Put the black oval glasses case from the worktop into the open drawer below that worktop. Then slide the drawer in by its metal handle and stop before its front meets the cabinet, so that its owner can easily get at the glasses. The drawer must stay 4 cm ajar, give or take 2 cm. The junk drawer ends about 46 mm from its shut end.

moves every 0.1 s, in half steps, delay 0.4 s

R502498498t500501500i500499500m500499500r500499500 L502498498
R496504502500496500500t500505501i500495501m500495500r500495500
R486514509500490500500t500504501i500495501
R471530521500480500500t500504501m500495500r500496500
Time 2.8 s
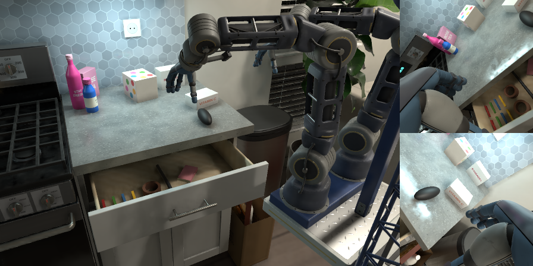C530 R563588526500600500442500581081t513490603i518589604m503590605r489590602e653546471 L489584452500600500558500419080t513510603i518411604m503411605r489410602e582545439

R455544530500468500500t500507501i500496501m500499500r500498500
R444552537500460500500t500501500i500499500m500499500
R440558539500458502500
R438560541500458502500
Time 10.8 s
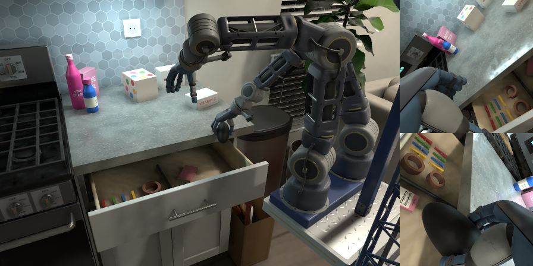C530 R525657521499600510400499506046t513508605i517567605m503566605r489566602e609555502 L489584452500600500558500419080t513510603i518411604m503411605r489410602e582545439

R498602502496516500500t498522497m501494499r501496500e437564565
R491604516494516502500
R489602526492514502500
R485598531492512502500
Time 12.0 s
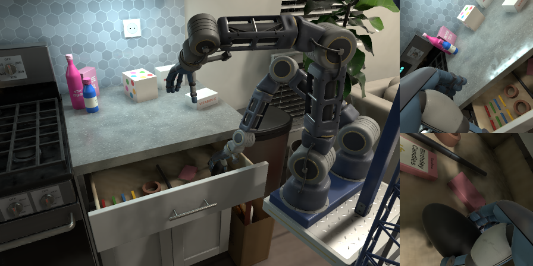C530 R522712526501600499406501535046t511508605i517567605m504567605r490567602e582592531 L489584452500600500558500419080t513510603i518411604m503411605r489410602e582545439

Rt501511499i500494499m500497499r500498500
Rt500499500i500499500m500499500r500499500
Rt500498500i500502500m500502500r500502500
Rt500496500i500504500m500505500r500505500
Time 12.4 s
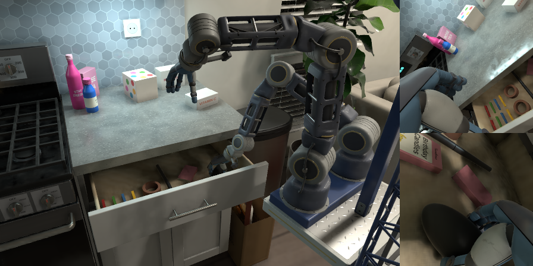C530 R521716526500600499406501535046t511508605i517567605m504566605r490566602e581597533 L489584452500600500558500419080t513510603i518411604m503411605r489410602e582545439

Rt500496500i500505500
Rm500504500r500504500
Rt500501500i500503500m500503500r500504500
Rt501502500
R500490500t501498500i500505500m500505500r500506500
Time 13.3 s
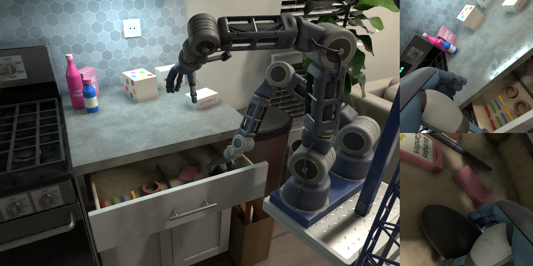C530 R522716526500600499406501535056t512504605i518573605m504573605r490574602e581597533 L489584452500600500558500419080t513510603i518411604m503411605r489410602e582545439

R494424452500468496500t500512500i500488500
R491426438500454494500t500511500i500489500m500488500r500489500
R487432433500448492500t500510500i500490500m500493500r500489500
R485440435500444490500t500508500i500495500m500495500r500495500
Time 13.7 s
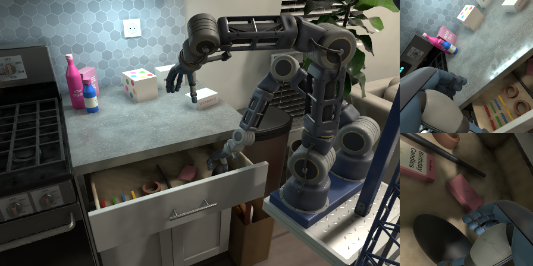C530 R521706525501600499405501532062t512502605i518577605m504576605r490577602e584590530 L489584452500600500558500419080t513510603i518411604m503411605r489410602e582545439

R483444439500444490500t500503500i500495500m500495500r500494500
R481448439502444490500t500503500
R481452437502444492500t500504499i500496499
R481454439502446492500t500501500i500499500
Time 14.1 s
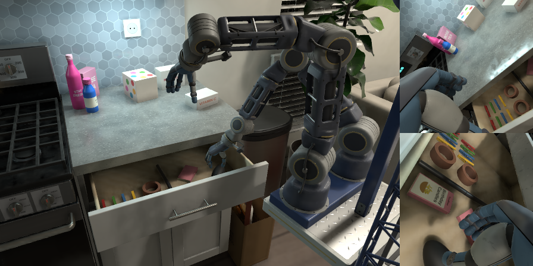C530 R519691511506600500400506497034t513515605i517562606m504563605r490562603e588577521 L489584452500600500558500419080t513510603i518411604m503411605r489410602e582545439

R483458439504446492500t500501500
R483464435506444492500
R483472435506444492500
R485482431506446492500e468518466
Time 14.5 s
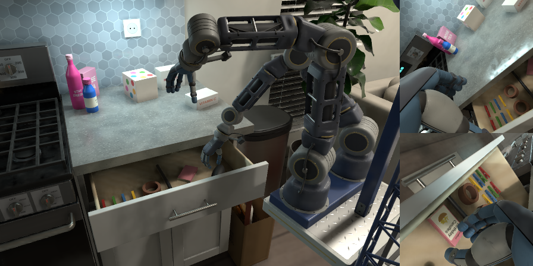C530 R515680498512599506411513456026t513520604i517558605m504559605r490559603e588573514 L489584452500600500558500419080t513510603i518411604m503411605r489410602e582545439

R485492429508446494500
R487502427510444494500
R489510425512446497500
R487520425512446497500
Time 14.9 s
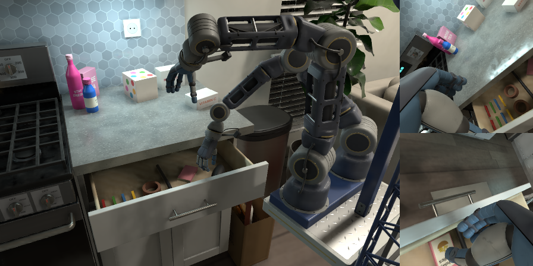C530 R510673484513598517439521424026t513520605i517558605m504559605r490558602e584574508 L489584452500600500558500419080t513510603i518411604m503411605r489410602e582545439

R487528429512446499500
R485540435510446500500
R481554445510444500500
R476568463510446500500
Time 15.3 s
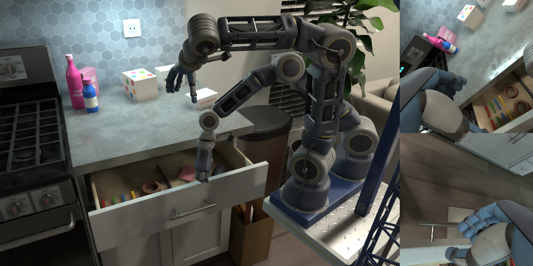C530 R507674468507595529477530408026t513520605i517558605m504559605r490558602e576580499 L489584452500600500558500419080t513510603i518411604m503411605r489410602e582545439

R471580481508452502500
R474580497504464502500
R482570507502478500500
R487552513t500505500i500494500m500495500r500494500
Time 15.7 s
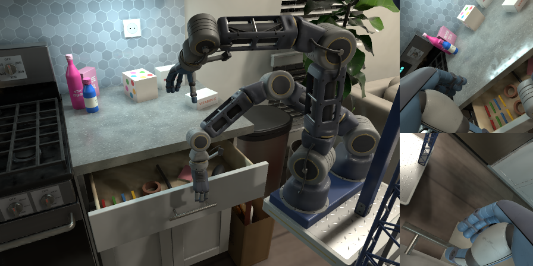C530 R502685456493593537517538409026t513520605i517558605m504559605r490558602e566592490 L489584452500600500558500419080t513510603i518411604m503411605r489410602e582545439

R493536512500498502500
R498520508t500505500i500494500m500495500r500494500
R502508504t500505500i500494500m500495500r500494500
Rt500505500i500494500m500495500r500494500
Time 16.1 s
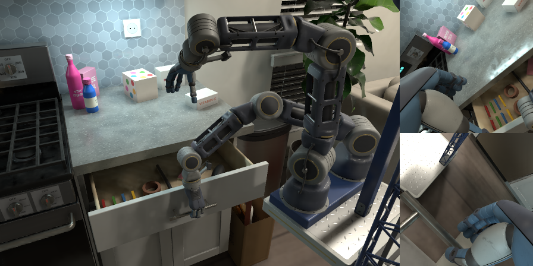C530 R496702456484592537538540417026t513520605i517558606m504558605r490558603e558609485 L489584452500600500558500419080t513510603i518411604m503411605r489410602e582545439

Rt500505500i500494500m500495500r500499499
Rt500505500i500498500m500495500r500500499
Rt500501499i500497499m500499499r500498499
Rt501507497i500493497m500498498r500498499e498496490
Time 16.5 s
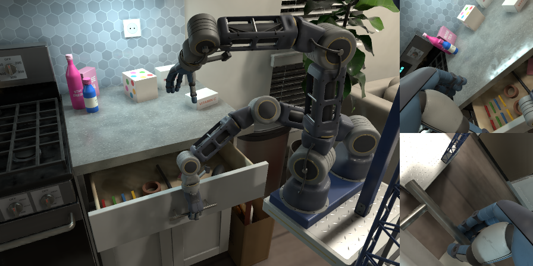C530 R496706457483591537538540417013t513526605i517551606m504552605r490551603e557613486 L489584452500600500558500419080t513510603i518411604m503411605r489410602e582545439

Rt501513495i499489496m500496497r500497499e501488474
Rt502517494i499488496m500495498r500496499e502486466
Ri499489496r500497499e504486466
Rt501515494m500495498e504488466
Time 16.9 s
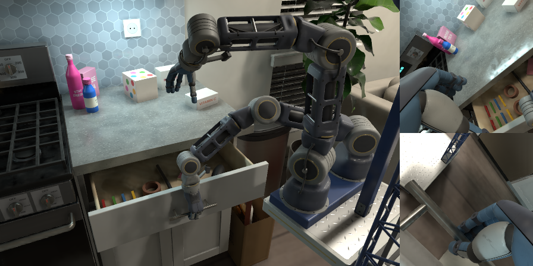C530 R496706457483592537538540417008t513529605i518549606m504550606r489551603e557613486 L489584452500600500558500419080t513510603i518411604m503411605r489410602e582545439

Rr501496499e504490462
Re504492460
Re504496462
R500494502e501500470
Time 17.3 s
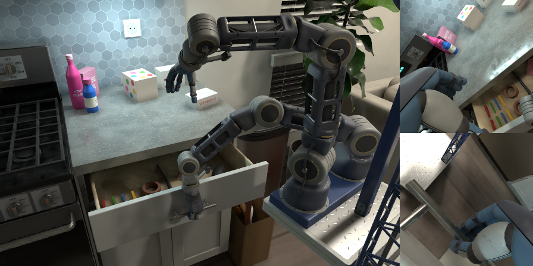C530 R496706457483591537538540417005t513531604i517548606m503549605r489550602e557611480 L489584452500600500558500419080t513510603i518411604m503411605r489410602e582545439

R495494512e500502494
R489494526
R480494547
R473496559
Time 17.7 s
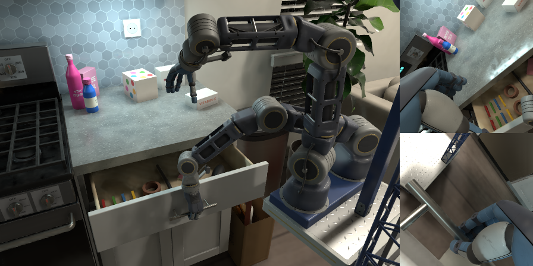C530 R496706457483592537538540417005t513531604i517548606m503549605r490550603e558609471 L489584452500600500558500419080t513510603i518411604m503411605r489410602e582545439

R471496569
R469494573
R467496575t501513495i500488495
R469496575
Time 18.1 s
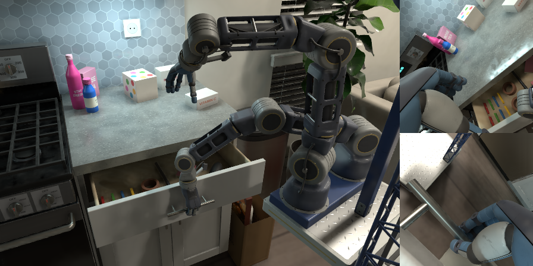C530 R493706464484592537538540417005t513532604i517548606m503549605r490551603e557612472 L489584452500600500558500419080t513510603i518411604m503411605r489410602e582545439

R469496575
R469496573502500500500
R473496565508500504500
R481496555512500507500e505586518
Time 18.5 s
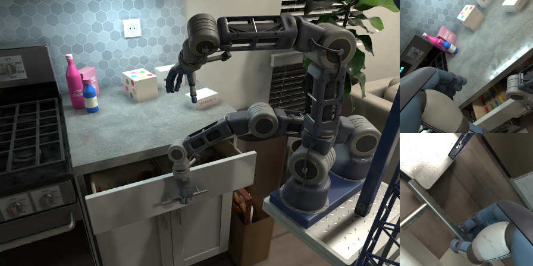C530 R486706479484592536538540417004t513532604i518548606m503549605r490550603e555620481 L489584452500600500558500419080t513510603i518411604m503411605r489410602e582545439

R486496549518500509500e502554510
R486496547524502511500e502518504 Le500500500
R484496545524502511500e500496500
R486496539522502509500e502500502
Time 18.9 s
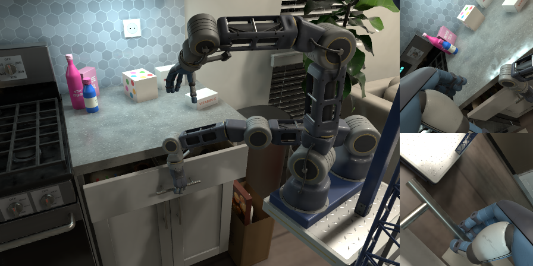C530 R479706494482590539538543418004t513532604i519548605m503549605r490550603e554637488 L489584452500600500558500419080t513510603i518411604m503411605r489410602e582545439

R491494530518500507500e502500500
R495494522512500507500t502510496i498489496r500496498e496486498
R497494512t501504498i499495498m500498499r500498499e498480498 Le500500500
R502494504t500499500i500501500m500501500r500501500e496488498
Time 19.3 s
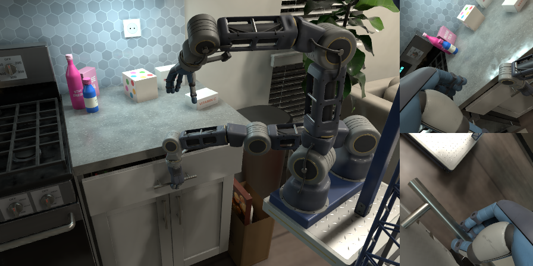C530 R475707503476581553534558426002t512533603i519547605m503548605r490550603e555644489 L489584452500600500558500419080t513510603i518411604m503411605r489410602e582545439

R502494500t500497500i501502500m500503500r500503500e500494500 Le498506502
Rt500495500i501504500m500505500r500505500e498494502
Ri500503499
Rm500503500
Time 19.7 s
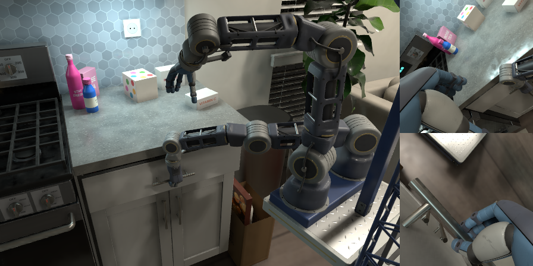C530 R473707507473577558532564430002t512533603i518547605m503548605r489550602e554642489 L489584452500600500558500419080t513510603i518411604m503411605r489410602e582545439

Ri500503500m500502500r500502500
R504492492t500496501i499504500m500503500r500502500
R507482486t500494501m500503500r500502500
R511468474t500484501i499513500m500513500r500510500
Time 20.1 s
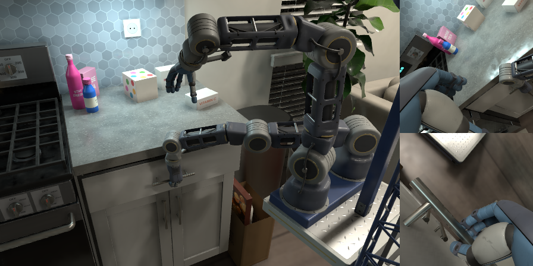C530 R473706507473577558531564430012t512529603i519553605m503553605r489555603e554641489 L489584452500600500558500419080t513510603i518411604m503411605r489410602e582545439

R518454465t501485501m500512500
R522444459r500510500
R522444459
R520448461t500498500
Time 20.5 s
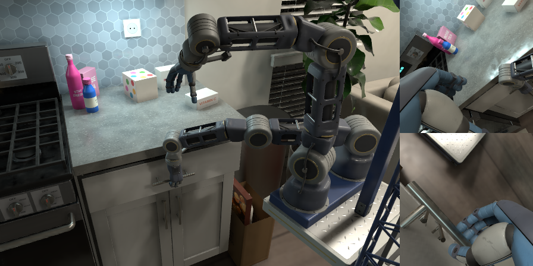C530 R474704505473577558531564430020t512524604i518557605m503556605r489557603e554636487 L489584452500600500558500419080t513510603i518411604m503411605r489410602e582545439

R517456469
R511468476
R509478484
R506488490
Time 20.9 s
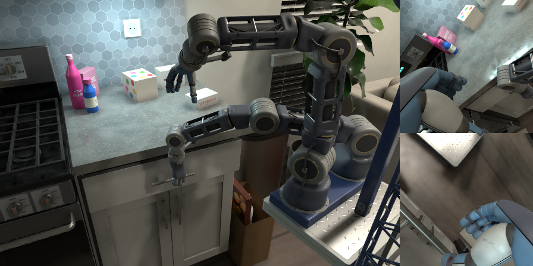C530 R478692496473577558531564430044t513511604i518568605m503568605r489568603e556616481 L489584452500600500558500419080t513510603i518411604m503411605r489410602e582545439

hold
hold
hold
hold
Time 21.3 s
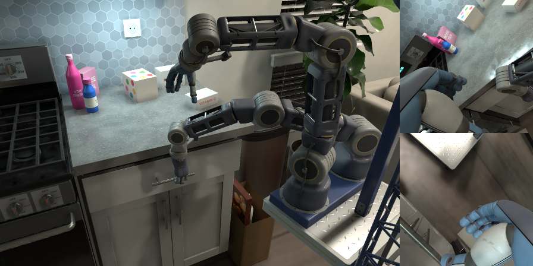C530 R480686491473577558531564430045t513511604i518568605m503568605r489568603e558608477 L489584452500600500558500419080t513510603i518411604m503411605r489410602e582545439

hold
hold
hold
hold
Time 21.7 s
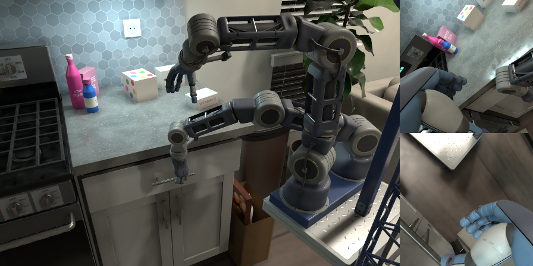C530 R480686491473577558532564430045t513511604i518568605m503568605r489568603e558608477 L489584452500600500558500419080t513510603i518411604m503411605r489410602e582545439

hold
hold
hold
hold
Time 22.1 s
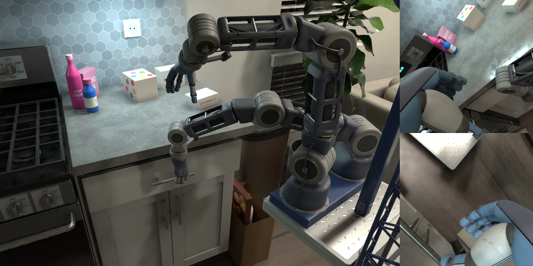C530 R480686491473577558532564430045t513511604i518568605m503568605r489568603e558608477 L489584452500600500558500419080t513510603i518411604m503411605r489410602e582545439

done
